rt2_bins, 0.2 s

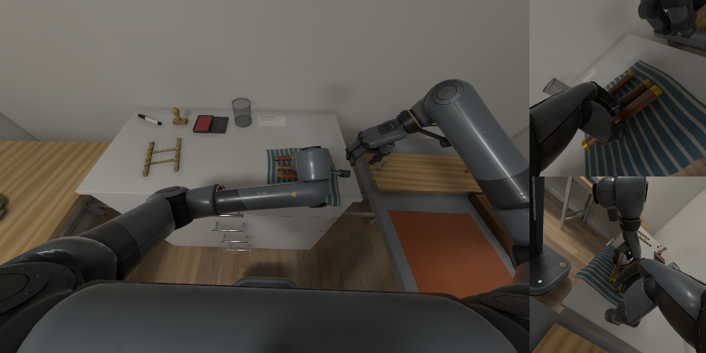R 493 -295 968, 0 0 -100, -1 100 0, 43, tips 17 17 124, 26 77 125, 6 76 124, -13 40 67. L 485 -116 890, 0 0 -100, -100 0 0, 15, tips 18 -32 123, 25 -64 124, 6 -63 124, -14 -43 56. Base. Head 2 55. Camera 122 2 1394, 57 2 -82, 3 -100 0

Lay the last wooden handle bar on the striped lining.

0 128 128 128 128 128 128 141 128 128 128 128 128 128 128 128 128 128 128 128 129 129 123 130 126 125 254 128 128 128 128 128 128 128 128 128 128 128 128 128 128 128 128 128
